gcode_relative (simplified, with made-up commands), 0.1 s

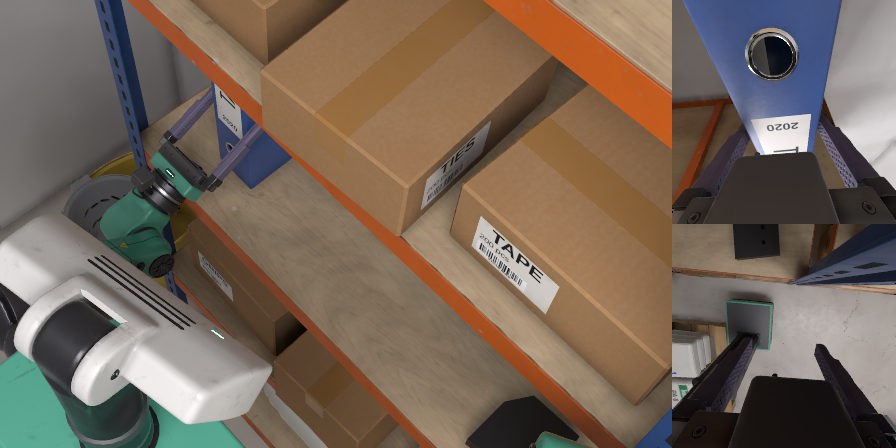R 302 -289 1210, 0 0 -100, 0 -100 0, 80. L 485 387 1100, 90 0 43, 0 100 -1, 80. Camera -20 -316 2280, 36 35 -87, 74 -68 3

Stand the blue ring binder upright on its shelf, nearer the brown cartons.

T2 G91 G1 X-12.5 Y0.3 Z-0.2
